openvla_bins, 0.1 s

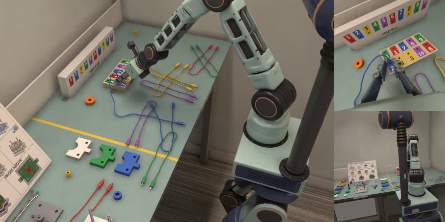R -193 -135 1534, -56 28 78, 56 -56 60, 22. Base. Camera 1928, 0 -74 -68

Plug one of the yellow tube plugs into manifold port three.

129 123 122 128 128 128 40 128 128 128
